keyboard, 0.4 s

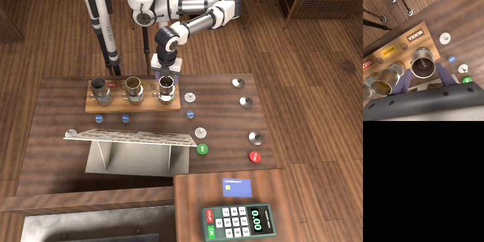R -3 803 589, 1 100 0, 98 -1 -18, 62. Base. Camera 973, 7 89 45, 100 -7 0

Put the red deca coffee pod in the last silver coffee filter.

> d16 r20 s13
